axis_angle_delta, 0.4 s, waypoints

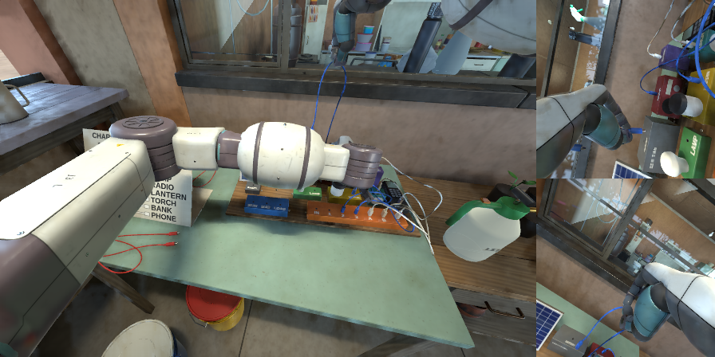R 800 -80 487, 30 -1 -96, 96 -1 30, 0, tips 24 49 134, 28 65 136, 9 56 79. L 799 -97 197, 54 50 -68, -82 50 -28, 0, tips 21 -47 153, 25 -68 155, 9 -54 79. Base. Camera 229 12 586, 75 10 -66, 14 -99 0

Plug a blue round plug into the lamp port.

right position: -0.1 0.0 -7.4; rotation: 0.02 1.00 -0.08 0.1; thumb: 0.1 0.5 -0.3; index: 0.1 -0.5 -0.3; middle: 0.0 0.0 0.0
left position: -0.1 0.0 -5.6; rotation: 0.99 0.16 0.01 4.9; thumb: 0.1 -1.1 -0.3; index: 0.1 1.0 -0.3; middle: 0.0 -0.2 -0.1
base: 0.0 0.0 0.0
